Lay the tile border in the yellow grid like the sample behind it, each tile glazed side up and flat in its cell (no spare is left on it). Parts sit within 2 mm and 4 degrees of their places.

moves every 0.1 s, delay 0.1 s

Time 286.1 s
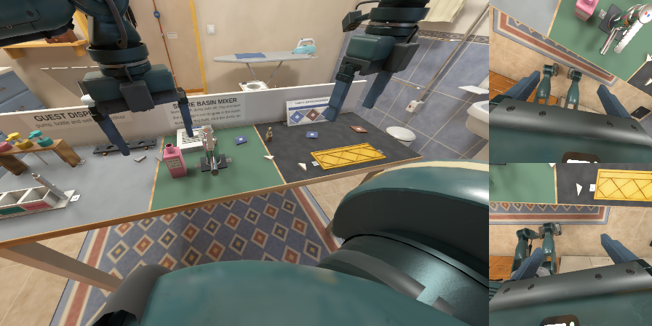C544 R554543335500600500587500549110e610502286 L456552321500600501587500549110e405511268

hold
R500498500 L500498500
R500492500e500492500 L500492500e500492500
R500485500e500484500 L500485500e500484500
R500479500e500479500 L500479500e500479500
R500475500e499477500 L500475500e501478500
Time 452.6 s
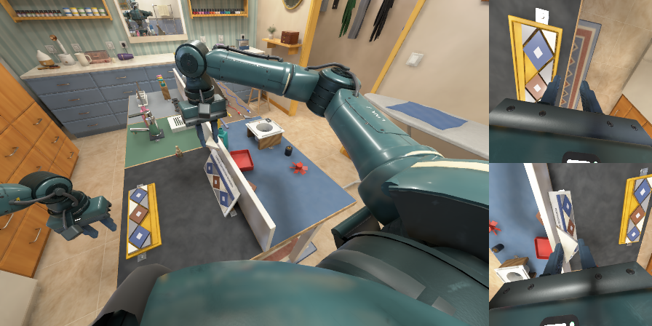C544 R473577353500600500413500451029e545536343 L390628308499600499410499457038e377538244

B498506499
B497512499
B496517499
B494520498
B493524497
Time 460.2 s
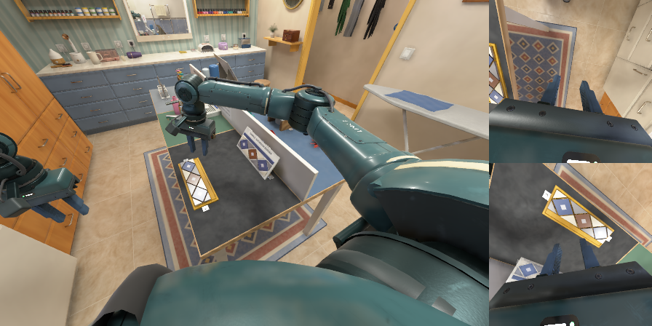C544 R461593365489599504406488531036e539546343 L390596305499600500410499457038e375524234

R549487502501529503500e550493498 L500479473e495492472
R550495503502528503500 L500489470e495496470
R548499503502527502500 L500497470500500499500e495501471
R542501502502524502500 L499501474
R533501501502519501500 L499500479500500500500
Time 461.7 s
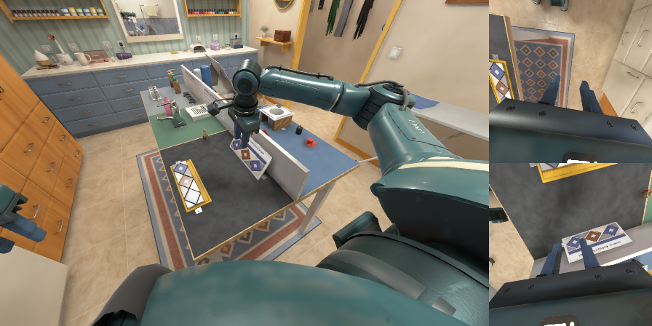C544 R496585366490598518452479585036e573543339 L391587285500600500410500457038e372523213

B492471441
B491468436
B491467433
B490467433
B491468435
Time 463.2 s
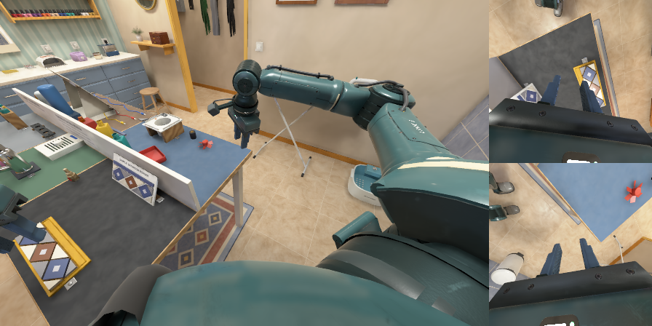C544 R496585367490598519452479585036e574543340 L391587285500600500410500457038e372523213

B525480478
B530476474
B534472470
R501501501 B538469467
B541467464
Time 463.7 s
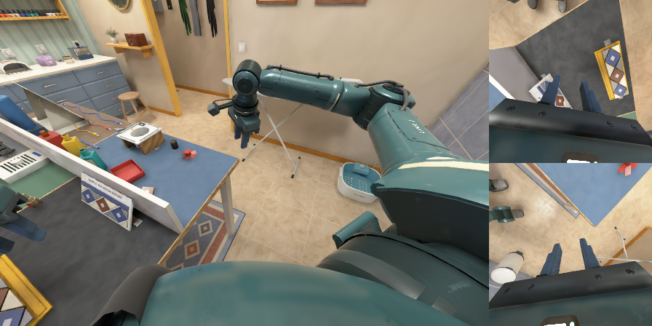C544 R496585367490598519452479585036e573543339 L391587285500600500410500457038e372523213

B543465461
B545463459
B546462459
B547461458
B547462458
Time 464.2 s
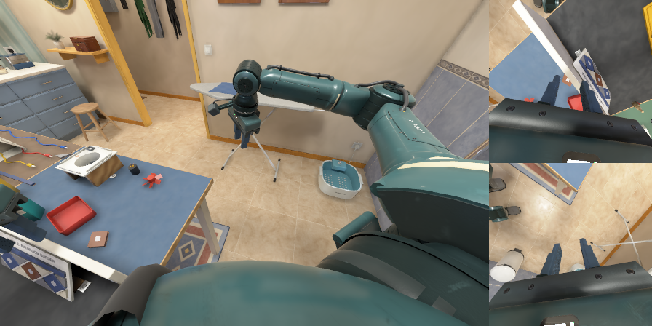C544 R496585366490598518452479585036e573543339 L391587285500600500410500457038e372523213

B546463459
B543464461
B541466464
B538469466
B535472469
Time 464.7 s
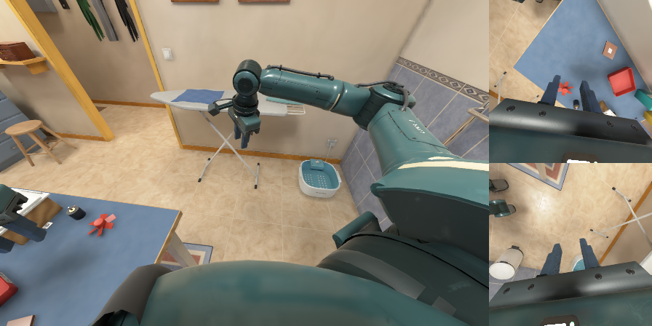C544 R495585366490598518452479585036e573543339 L391587285500600500410500457038e371523213

B531476473
B526480478
B520484482
R500499499500500500500 B515488487
B509492492
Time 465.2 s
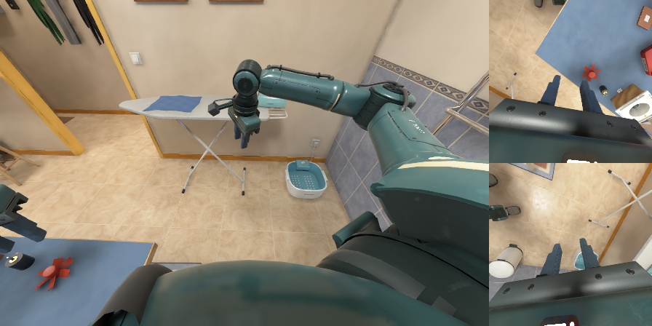C544 R495586366490598518452479585036e574543339 L391587284500600500410500457038e372523214

hold
hold
hold
hold
hold
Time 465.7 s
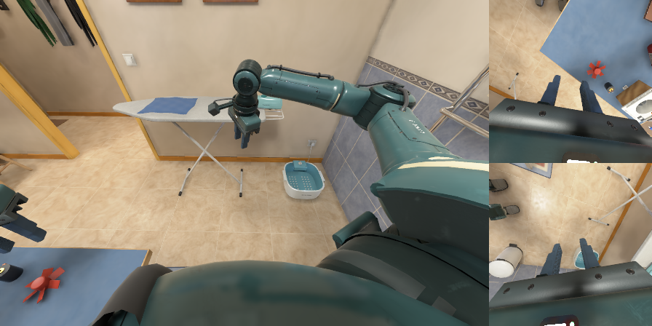C544 R496585367490598518452479585036e573543339 L391587285500600500410500457038e372523213

hold
hold
hold
B501499502
B503497504
B505495507
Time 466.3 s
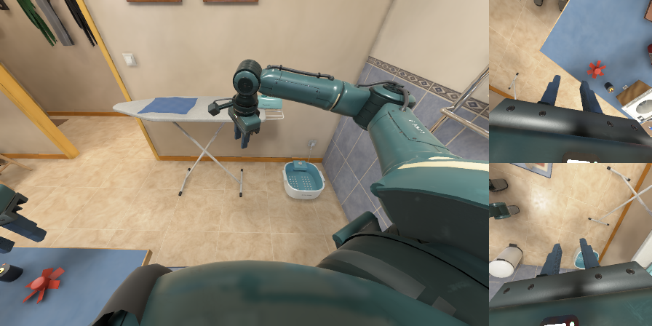C544 R496585366490598518452479585036e573543339 L391587285500600500410500457038e372523213

B507493510
B509491514
B511489517
B512488520
B514486522
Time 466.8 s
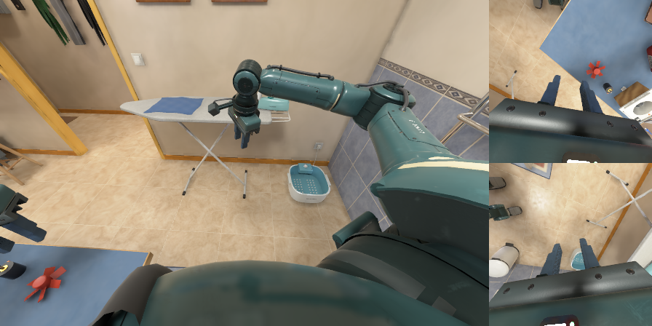C544 R496585366490598518452479585036e573543339 L391587285500600500410500457038e372523213

B517484525
B519482528
B520480531
B522479533
B524477536
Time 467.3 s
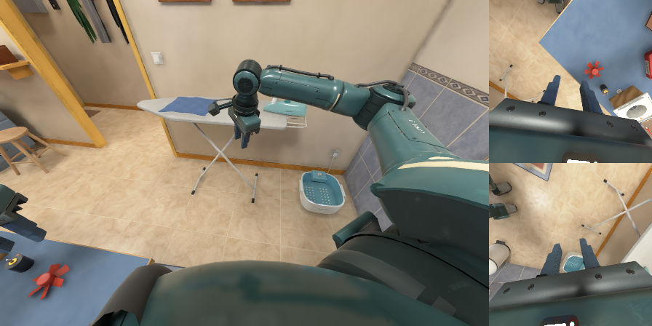C544 R496585366490598518452479585036e573543339 L391587285500600500410500457038e372523213

B525476538
B527475540
B529473543
B530471545
B531470547
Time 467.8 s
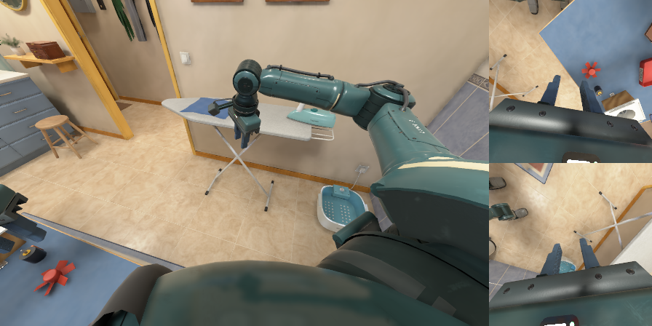C544 R496585367490598518452479585036e573543339 L391587285500600500410500457038e371523213

B533470549
B534469551
B535468552
B536466553
B537465555
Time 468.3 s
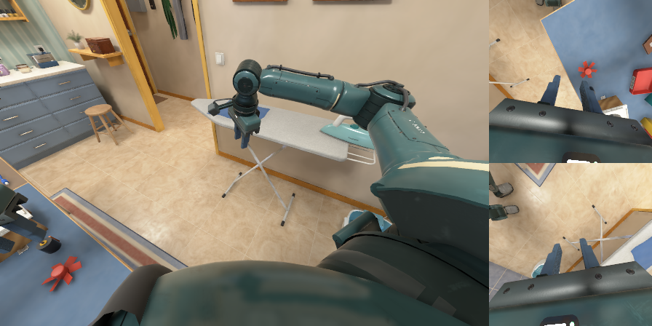C544 R496585366490598518452479585036e573543339 L391587285500600500410500457038e372523213

B538465556
B539465557
B540464558
B540463559
B540463560
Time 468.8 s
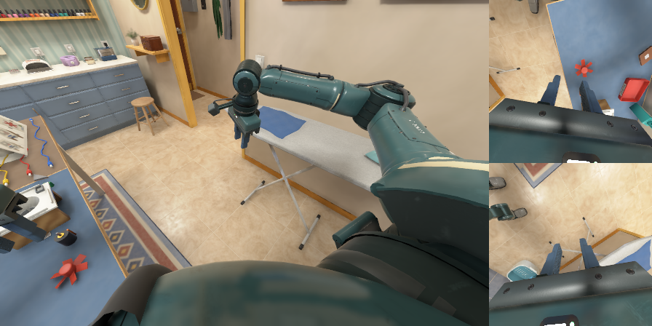C544 R496585366490598518452479585036e571543343 L391587285500600500410500457038e373523213

B540463560
B541463561
B541463561
B541462560
B541462560
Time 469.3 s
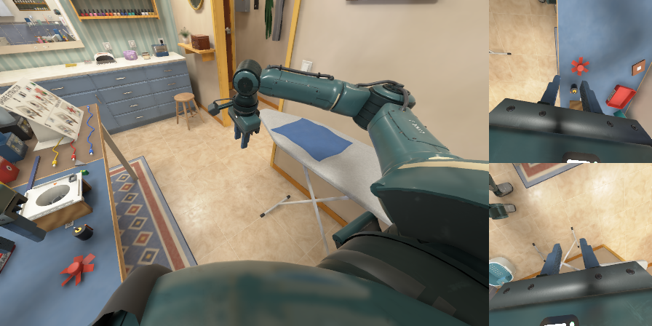C544 R496585366490598518452479585036e573543339 L391587285500600500410500457038e371523213

B541463560
B541463560
B540463559
B539464559
B539465557
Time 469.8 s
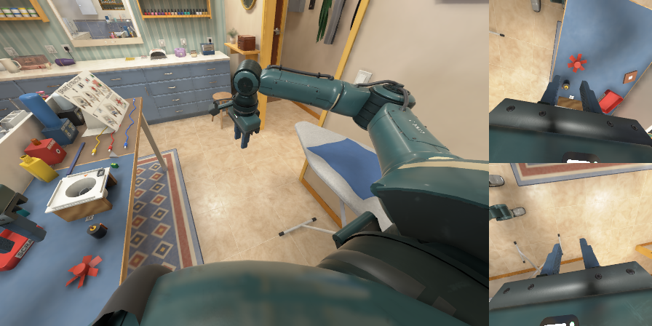C544 R496585366490598518452479585036e573543339 L391587285500600500410500457038e372523213

B538465556
B537466555
B536467554
B535467552
B534468551
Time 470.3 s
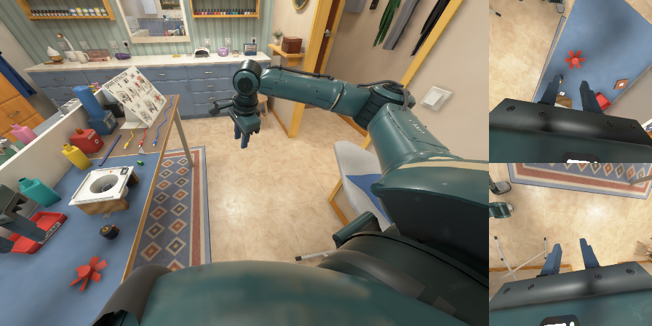C544 R495585366490598518452479585036e573543339 L390587285500600500410500457038e371523213

B533469549
B532471547
B530472545
B528473543
B527474540
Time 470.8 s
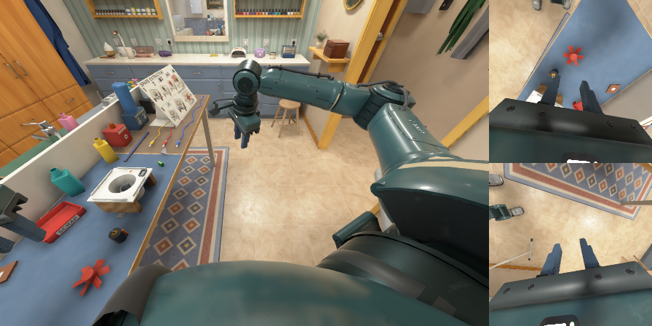C544 R496585366490598518452479585036e573543339 L391587285500600500410500457038e371523213

B526476538
B524477536
B522479534
B520480531
B518482528
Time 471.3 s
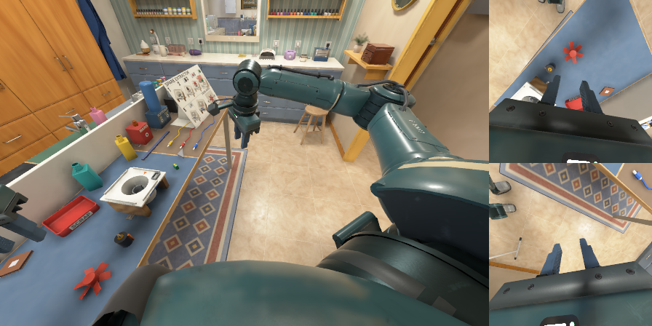C544 R496585366490598518452479585036e573543339 L391587285500600500410500457038e372523213

B516484525
B515486522
B513487519
B511489517
B509491514
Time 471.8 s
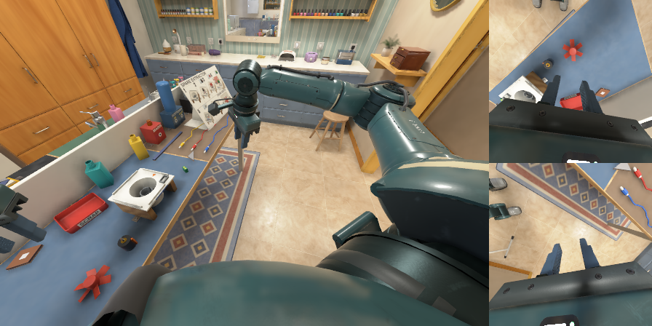C544 R496585366490598518452479585036e573543339 L391587285500600500410500457038e372523213

B507493511
B505495507
B503497504
B501499503
B503497507
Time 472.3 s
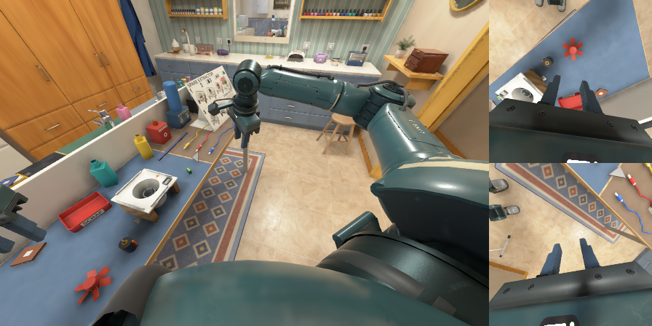C544 R496585366490598518452479585036e573543339 L391587285500600500410500457038e371523213

B509493517
B516488528
B522483539
B528479549
B533476558
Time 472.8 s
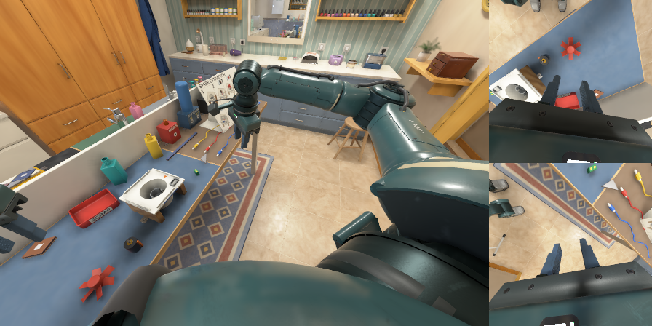C544 R496585366490598518452479585036e573543339 L391587285500600500410500457038e372523213

B536473564
B539471570
B542470574
B543469576
B543469576
